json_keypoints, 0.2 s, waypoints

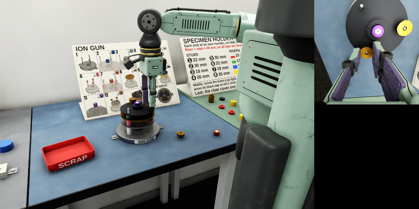R 648 81 127, 0 0 -100, 100 0 0, 23. Base. Camera -15 299 418, 86 -31 -40, -34 -94 1
{"arm": {"points": [648.0, 81.2, 247.4, 626.8, 81.0, 127.4, 669.4, 81.1, 127.4]}, "base": [0.0, 0.0, 0.000]}

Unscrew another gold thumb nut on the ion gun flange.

{"arm": {"points": [647.1, 80.9, 246.9, 630.1, 73.3, 126.9, 664.4, 88.4, 126.9]}, "base": [0.4, 0.5, 0.001]}
